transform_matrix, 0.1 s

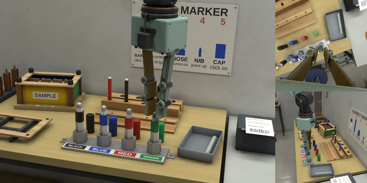R 752 -416 137, 0 0 -100, -50 -87 0, 24. Camera -163 -594 508, 92 23 -33, 25 -97 2
matrix: 0.865 -0.501 0.001 0.752 -0.501 -0.865 -0.002 -0.416 0.002 0.001 -1.000 0.137; gripper: 0.024

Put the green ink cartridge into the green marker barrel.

gripper: 0.028
